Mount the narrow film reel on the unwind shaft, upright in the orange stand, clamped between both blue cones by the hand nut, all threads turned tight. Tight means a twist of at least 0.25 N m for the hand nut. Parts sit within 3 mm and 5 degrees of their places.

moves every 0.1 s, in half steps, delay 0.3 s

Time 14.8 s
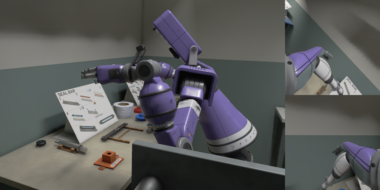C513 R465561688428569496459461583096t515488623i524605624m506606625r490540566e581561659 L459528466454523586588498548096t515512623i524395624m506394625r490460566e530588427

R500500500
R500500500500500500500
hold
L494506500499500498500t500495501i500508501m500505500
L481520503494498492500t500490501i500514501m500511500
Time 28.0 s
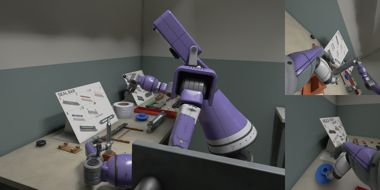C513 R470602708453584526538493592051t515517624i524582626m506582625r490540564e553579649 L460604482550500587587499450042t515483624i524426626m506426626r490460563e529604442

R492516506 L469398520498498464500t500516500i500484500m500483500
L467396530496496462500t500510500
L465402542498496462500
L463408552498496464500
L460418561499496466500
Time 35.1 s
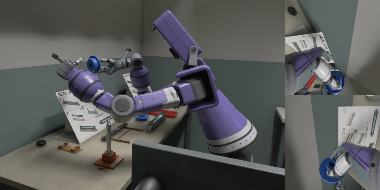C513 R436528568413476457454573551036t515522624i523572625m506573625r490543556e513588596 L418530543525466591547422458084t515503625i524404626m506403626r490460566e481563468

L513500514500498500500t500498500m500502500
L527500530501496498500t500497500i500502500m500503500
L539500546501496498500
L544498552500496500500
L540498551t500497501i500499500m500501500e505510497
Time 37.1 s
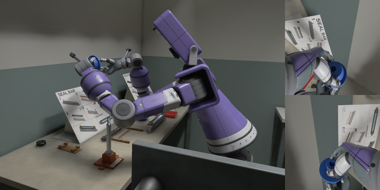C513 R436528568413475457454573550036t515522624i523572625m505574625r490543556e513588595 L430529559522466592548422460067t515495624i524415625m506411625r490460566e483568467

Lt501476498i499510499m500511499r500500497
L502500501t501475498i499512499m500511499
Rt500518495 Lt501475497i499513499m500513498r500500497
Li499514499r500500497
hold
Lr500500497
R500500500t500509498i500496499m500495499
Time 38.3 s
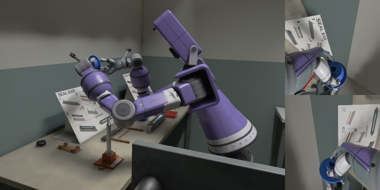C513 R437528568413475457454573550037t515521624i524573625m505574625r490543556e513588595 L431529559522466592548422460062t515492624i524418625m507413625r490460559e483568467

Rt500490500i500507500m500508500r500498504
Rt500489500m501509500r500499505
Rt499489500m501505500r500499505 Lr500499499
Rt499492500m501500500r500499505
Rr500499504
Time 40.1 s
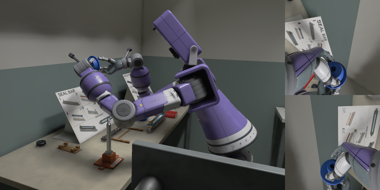C513 R438528570413475456454573550056t514511625i524582625m506583625r490541566e514589596 L430530557522466592548422460062t515492624i524418625m507413625r490457556e483568467

R536544585550502477500e533490588 L545534405487504515500
R534548586555504476500e540488588 L547534405485506517500
R534548584555502476500e547486586 L547534407485506517500
R534548584555502476500e554486582 L546534409485506517500t503476497
R536550585555502474500e561484577 L544534411483508518500
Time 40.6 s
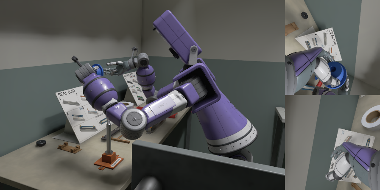C513 R448537590411503454465558573056t515512624i524582625m506583625r490541566e520588614 L439538533527480594557424467062t515492624i524418625m507413625r490457556e492571449

R534550584555504474500e565484572 L542530418482508520500
R533550582555504476500e569482565 L537526427479508521500
R533550582555502476500e574482560 L533524434476508525500
R533550582555502476500e578480555 L528518444473510528500
R534552580555502476500e579476551 L526516451470510531500
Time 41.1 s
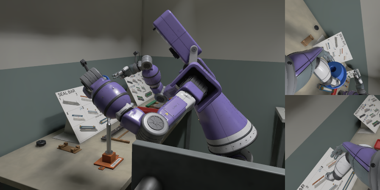C513 R458552614416544469476521595056t515512624i524582625m506583625r490541566e536584636 L451548510534500594568431475062t515492624i524418625m507413625r490457556e509570430

R529542568545502479500e566478537 L523512461467510534500
R519532549533502484500e551482527 L519510468464512538500
R511518528519502491500 L515506475464512538500
R505510512 L514506479464512540500
L516506482464512540500
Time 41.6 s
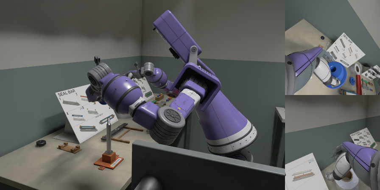C513 R467566635428569498478480596056t515512624i524582625m506583625r490541566e557579650 L458554496536535586584448486062t515492624i524418625m506413625r490457556e520562420

L517506482464510540500
L517506482464510540500
L517508482462512539500
L515514483467510534500
L511522489476508526500
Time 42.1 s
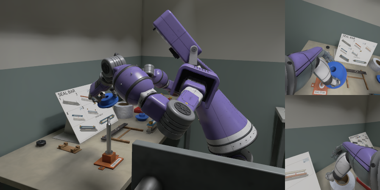C513 R468568638430571502478475594056t515512624i524582625m506583625r490541566e560577652 L462557490524573565597478489062t516492624i524418625m506413625r490457556e526555416

L508528494485504517500
L503530497492502506500
L501522498
L500510500
hold
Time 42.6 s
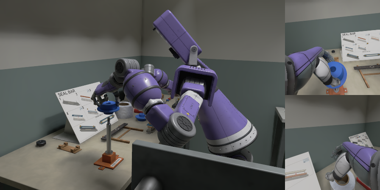C513 R468567638430571502478476594056t515512624i524582625m506583625r490541566e560577652 L464562486507589545599500485062t516492624i524418625m506413625r490457556e528566418

hold
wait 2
L501510502498500499500
L501522504496500501500
L501534504496500501500
L499542502
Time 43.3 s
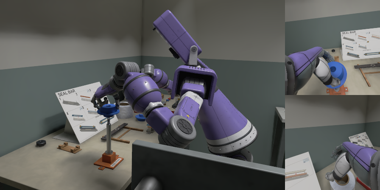C513 R468567638430571502478476594056t515512624i524582625m506583625r490541566e560577652 L464565486507589544599500484062t516492624i524418625m506413625r490457556e528568418

L500540500
L500534500
L500532500
L500538500
L501548498
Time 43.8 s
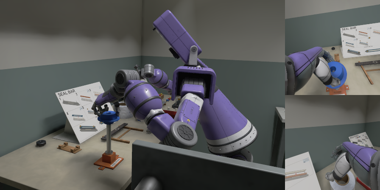C513 R468567638430571502478476594056t515512624i524582625m506583625r490541566e560577652 L464575487507590542599500484062t516492624i524418625m506413625r490457556e530575420

L501556498t500476497
L500562500
L500564500
L500564500
L501562498
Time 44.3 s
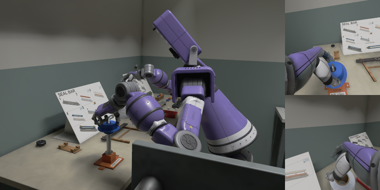C513 R468567638430571502478476594056t515512624i524582625m506583625r490541566e560577652 L464586486507590542599500484062t516492624i524418625m506413625r490457556e535583423

L501558498
L500548500
L500534500
L501518498
L501508498
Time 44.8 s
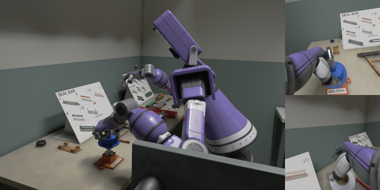C513 R468567638430571502478476594056t515512624i524582625m506583625r490541566e560577652 L464603486507590542599500484062t515492624i524418625m507413625r490457556e543592426

hold
hold
R501510498507498496500t500498500i500503500m500502500 Lt500488499i499507499m500506499
R502524494516496488500 Lt499500500i499500500m500501500
R505540491526492480500 Lt500501500i500499500m500499500
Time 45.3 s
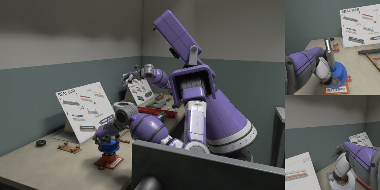C513 R468567638430571502478476594056t515512624i524582625m506583625r490541566e560577652 L464608486507590542599500484062t516492624i524418625m507413625r490457556e546594427

R509554490537490473500 Lt500501500i500498500m500498500
R515562498540488470500 Lt500501500i500498500m500498500
R518562509540488470500 Lt500502500i500497500m500497500
R525564524540488470500 L498498499t499508500i500489500m500492500r500501504
R526562532537490471500e539478517 L499492498i499490500m499494500r500501505
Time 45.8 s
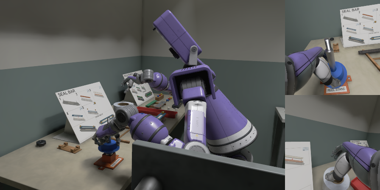C513 R470578637442580515467460585060t515510624i524584625m506585625r490541566e561578652 L464608486507590542599500484066t516494624i525415625m507411625r490457556e546594427

R524562532530492475500 L499476489t499504500i499494500m499497500r500501505
R517562528521494483500 L499460483m500501500r500501505
R507564519513496489500 L496448476r500501505
R499558510505498495500 L495442472m500501500r500501504
R496546505 L500440469
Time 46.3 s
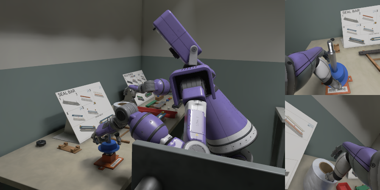C513 R477595644461584538447446566060t515510624i524584625m506585625r490541566e569574654 L464605485507590542599500484082t515502624i524405626m506404625r490458561e545593427

R499530504 L507442467502500501500r500501501e493488494
R499512502 L523452463505498504500
L541460457507496504500
L562470451510494507500
L577478447514492510500
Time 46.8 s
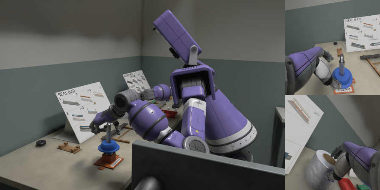C513 R477607647464584541444445563060t515510624i524584625m506585625r490541566e572577654 L465590477506590543599501485081t515501624i524405626m506405625r490460566e542587424

L588486444516492511500
L595488442516492511500
L598490440518492511500
L598490440518492511500
L597490442518492511500e579514543
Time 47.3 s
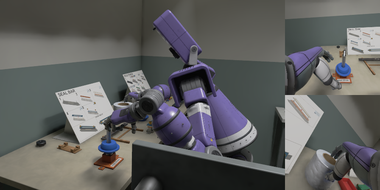C513 R477607647463584541445445563060t515510624i524584625m506585625r490541566e572577653 L481583464496585552599510491080t515501624i524405626m506405625r490460566e558598431

L590490446516492511500e575502536
L568494459512494508500e560494523
L545496471509496505500e550486514
L521498485e530488504
Le513494499
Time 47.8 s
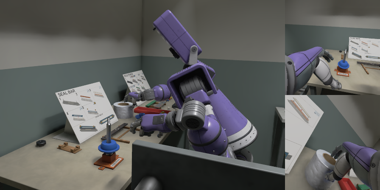C513 R477607647463584541445445563060t515510624i524584625m506585625r490541566e572577654 L508579448480574565597523504080t515501624i524405626m506405625r490460566e578605444

hold
L500500500
R500500500t500502500i500497500m500497500
R499510502t501506500m500498500
R498522501t500502500
R497534503m500499500
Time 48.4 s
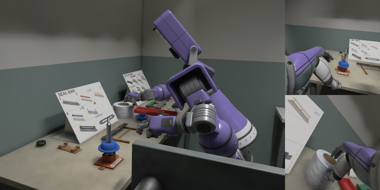C513 R477607647464584541445445563060t515510624i524584625m506585625r490541566e572577654 L512579445479572566597524505080t515501624i524405626m506405625r490460566e585603446

R497536503t500502500i500497500m500497500
R497532503t500508500i500492500m500492500
R498522501t500512500i500488500m500488500
Rt500511500i500488500m500488500
Rt500497500i500501500m500491500
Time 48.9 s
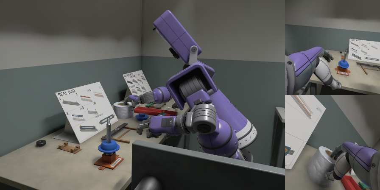C513 R477613648464584541445445563054t515513624i524581625m506582625r490541566e573580652 L512579445479572566597524505080t515501624i524405626m506405625r490460566e585603446

Rt501512498i499494499m500495498r500500499
R500506500t503528493i498487497m499489495r500500497
Rt504539488i498481496m499485493
Rt504537488m499483493r500500497
Rt504537488i499479495m499481493r500500497
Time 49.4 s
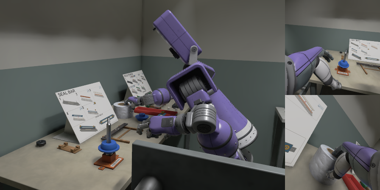C513 R476615648463584541445445563043t515517624i524575625m507573626r490541566e573581652 L512579445479572566597524505080t515501624i524405626m506405625r490460566e585603446

hold
Rr500500497
hold
R499500502r500501497
R499492502
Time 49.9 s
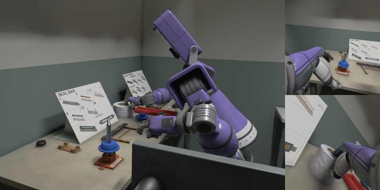C513 R477616647464584540444446563039t515520624i523575625m507573625r490541561e572581652 L512579445479572566597524505080t515501624i524405626m506405625r490460566e585603446

R499476502e498486508
R498452499503496503500t503537487r500501498e499474512
R498424499505492504500t504539487i498483496m499483493
R499402498505488504500
R497394497505484504500
R494392498505482505500
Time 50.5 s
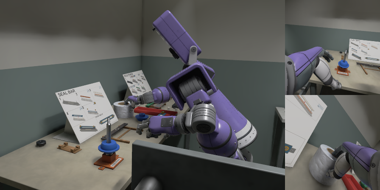C513 R477614648465585539443448564039t515518624i524572625m507572625r490542557e572578653 L511579445479572566597524505080t515501624i524405626m506405625r490460566e585603446

R494396498503480503500
R495396495503478503500
R494396490503476505500e518446511
R497406481503476505500e514454508
R497412472503474503500e510466507
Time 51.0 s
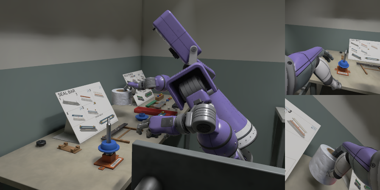C513 R475587647459585534435447554039t514518624i523572625m506571625r490543556e575565658 L512579445479572566597524505080t515501624i524405626m506405625r490460566e585603446

R499420460501472502500e501476502
R498422449501470504500e499482504
R498432439503468505500
R500440432503466505500
R501442423501464504500
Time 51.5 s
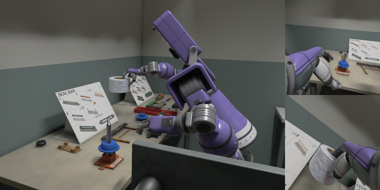C513 R473563641452585523424447536039t514518624i523572625m506571625r490543556e577555660 L512578445479572566597524505080t515501624i524405626m506405625r490460566e585603446

R500444417501462504500
R499446415501462504500
R499448415501464504500
R499452415499464504500
R500456413499464504500
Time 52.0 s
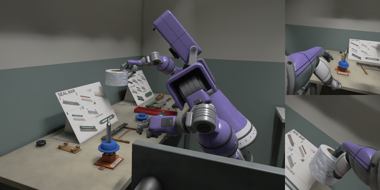C513 R472548621447584507416446510039t514518624i523572625m506571625r490543556e570554660 L512579445479572566597524505080t515501624i524405626m506405625r490460566e585603446

R502464413499468504500
R502472411501470504500
R503482409499474504500e442498477
R503490407499476504500e441500473
R504498405499478504500e440504469
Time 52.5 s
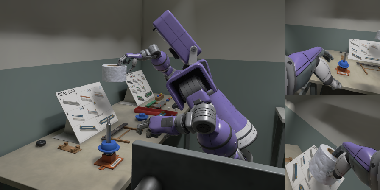C513 R471537597448585489417447482039t514518624i523572625m506571625r490543556e553555656 L512579445479572566597524505080t515501624i524405626m506405625r490460566e585603446

R504506405499482504500e443506467
R506510406499484504500
R506514406499484504500t506540486r500501500
R506516404497484503500
R506516404496484505500
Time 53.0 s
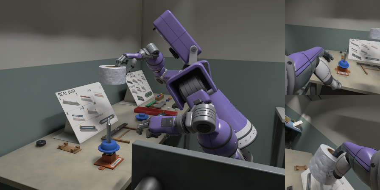C513 R472537572451585479423447465039t514518624i523572625m506571625r490543556e535554647 L512579445479572566597524505080t515501624i524405626m506405625r490460566e585603446

R506516404496486505500
R506516406497486503500
R506516406499484504500
R506516406499484504500
R506516404497484503500e464512436
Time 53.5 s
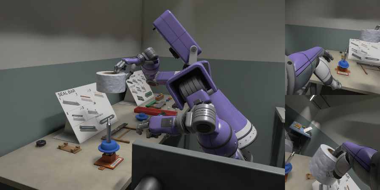C513 R472543545455585472429447454039t515518624i523572625m506571625r490543556e519557633 L512579445479572566597524505080t515501624i524405626m506405625r490460566e585603446

R506514406497486503500e468512437
R506514406497486503500e471512434
R505516408497486503500e477514435
R504518412497486503500e482516439
R505522424497488503500e488518447
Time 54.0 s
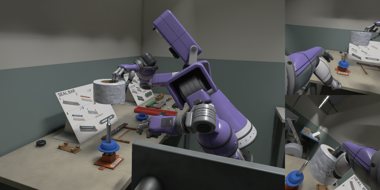C513 R473549522459585467435447445039t515518624i523572625m506571625r490543556e508559615 L512579445479572566597524505080t515501624i524405626m506405625r490460566e585603446

R505524454496492505500e497524472
R503524482e504526493
R502512499e505518505
R501502502e504512509
R502494501495500503500e502504507
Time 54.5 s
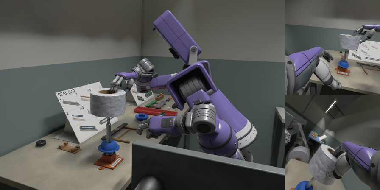C513 R474556498463585462442448437039t515518624i523572625m506571625r490543556e503562599 L512579445479572566597524505080t515501624i524405626m506405625r490460566e585603446

R502494501495500503500e502504507
R501492502
R501494502495500503500
R504510501
R504528501496500501500
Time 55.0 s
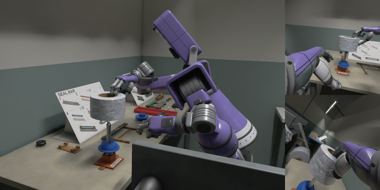C513 R474559497463584461443447438039t515518624i523572625m506571625r490543556e504564599 L512579445479572566597524505080t515501624i524405626m506405625r490460566e585603446

R504548501496500499500
R504562501
R504572501
R502574501e524546511
R502572501e525544513
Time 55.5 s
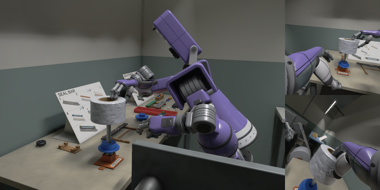C513 R474566497464584460442446439038t515518624i523572625m506571625r490543556e505570600 L512579445479572566597524505080t515501624i524405626m506405625r490460566e585603446

R502564501
R504554501t504540486i500484496
R501540502
R501526502
R502520501
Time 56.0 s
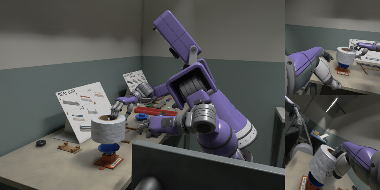C513 R474586497464585460442447439039t515518624i523572625m506571625r490543556e512582603 L512579445479572566597524505080t515501624i524405626m506405625r490460566e585603446

R502512501
R502508501
hold
hold
hold
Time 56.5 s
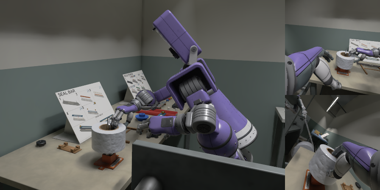C513 R474595497465585460442447439039t514518624i524572625m507571626r490543556e516588604 L512579445479572566597524505080t515501624i524405626m506405625r490460566e585603446

hold
R500500500500500500500t504531491i499488497m499487495
Rt501511498i500496499m499496498
Rt500499500i500501500m500501500
R501500502498500501500t500499500i500501500m500501500
Rt500499500i500502500m500501500
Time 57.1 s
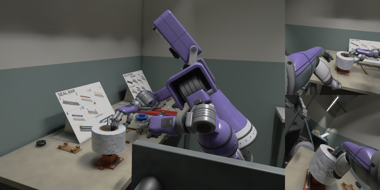C513 R474596497465585460442447439038t514518624i524572625m507571625r490543556e516588603 L512579445479572566597524505080t515501624i524405626m506405625r490460566e585603446

R502500501t500499500i500502500m500502500
Rt500495500i500505500m500505500r500499501
Rt501493500i500509500m500509499r500499505
Rt501496500i500509500m500507499r500499505
Rt501499500i500504500m499503500r500499505
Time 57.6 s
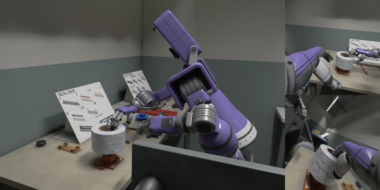C513 R474596497465585460442447439045t514516624i524575625m507575626r490543556e516589604 L512579445479572566597524505080t515501624i524405626m506405625r490460566e585603446

Rt500502500i500499500r500499505
Ri500497500r500499504
Rr500499504
hold
hold
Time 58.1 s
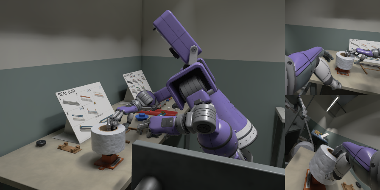C513 R474596497465584460442446439057t515511624i524584625m506582626r490542562e516589604 L512579445479572566597524505080t515501624i524405626m506405625r490460566e585603446

hold
R500498500
R501490502
R503478503
R503460505
R505442505e477464502
R507432510e476456506
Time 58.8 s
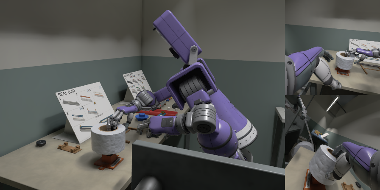C513 R474595497465584460442446439055t515512624i524582625m506582626r490541566e516588604 L512579445479572566597524505080t515501624i524405626m506405625r490460566e585603446

R507432519499500496500t500497500i500503500m500503500e480456511
R507434535498502493500e487456523
R506436554499504489500
R506440574498504485500
R506442591497506481500
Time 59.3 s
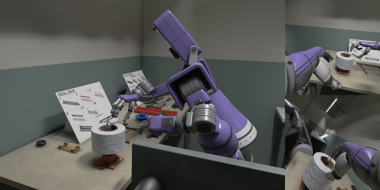C513 R476580500465585460441447439055t515512624i524582625m506582626r490541566e511579605 L512579445479572566597524505080t515501624i524405626m506405625r490460566e585603446

R507446602498506479500
R508450610496506478500
R510462613496506478500
R510472613498506479500e563472586
R510488611497506481500e573480579
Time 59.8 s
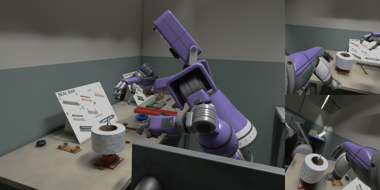C513 R478564521476588459431455443060t515509624i524584625m506584626r490541566e514568621 L512579445479572566597524505080t515501624i524405626m506405625r490460566e585603446

R512500613497506482500
R512516613499504483500
R512528611498504485500
R514542614497504487500
R516552614497504487500
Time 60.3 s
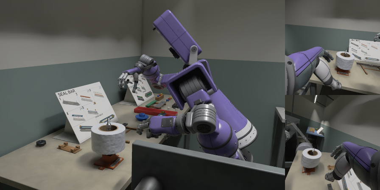C513 R482558551489589456421466449060t515509624i524584625m506584626r490541566e532563644 L512579445479572566597524505080t515501624i524405626m506405625r490460566e585603446

R515556610499504487500
R515558610499504487500
R515556610499502489500
R515556608499502489500
R517558611499504489500
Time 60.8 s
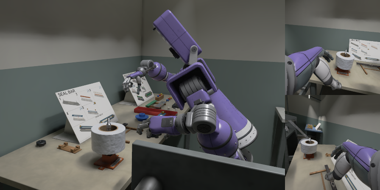C513 R487569581498589454416474453060t515509624i524584625m506584626r490541566e562563657 L512579445479572566597524505080t515501624i524405626m506405625r490460566e585603446

R517558611499504489500
R517556611499502487500
R516558613499502487500e518488501
R516558613499502489500e508494500
R516556606501504490500
